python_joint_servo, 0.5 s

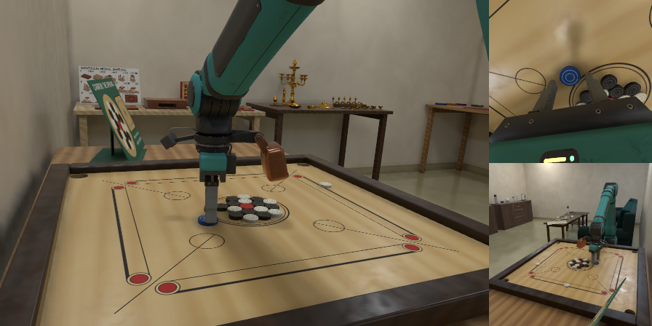R joints -3 16 103 0 61 106, 774 34 26, 0 0 -100, 97 -23 0, 55. Base. Camera 107 215 289, 91 -34 -23, -33 -94 5
arm.servo_j([-0.047, 0.283, 1.792, 0.002, 1.064, 1.844])
arm.gripper.move(0.055)
base.move(0.000, 0.000, 0.000)

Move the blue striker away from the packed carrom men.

arm.servo_j([-0.048, 0.291, 1.803, 0.003, 1.045, 1.845])
